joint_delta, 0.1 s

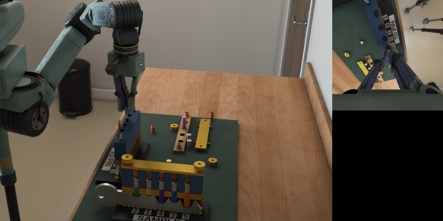R joints -67 119 52 119 46 104 49, 524 -37 185, 1 1 -100, -90 44 0, 11. Torso joints 570. Base. Camera 616 -1220 744, 1 90 -44, 100 0 2

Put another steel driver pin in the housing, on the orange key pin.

R502494506515502487491496 B500500500
